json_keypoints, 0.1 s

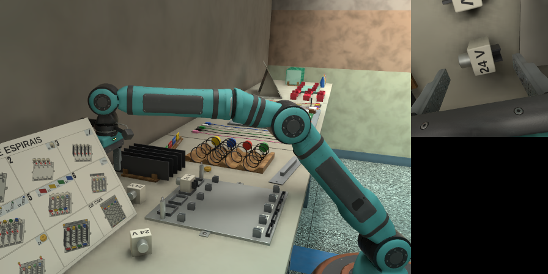R 972 218 932, 0 -1 -100, 17 99 -1, 87. Base. Camera 543 1214 1348, 13 -95 -27, -99 -14 2
{"arm": {"points": [972.3, 218.7, 1051.9, 963.0, 165.4, 932.2, 981.1, 270.4, 931.5]}, "base": [0.0, 0.0, 0.000]}

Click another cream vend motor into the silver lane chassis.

{"arm": {"points": [973.0, 218.3, 1040.3, 964.9, 165.4, 920.4, 982.1, 270.5, 920.2]}, "base": [0.1, 0.0, 0.000]}
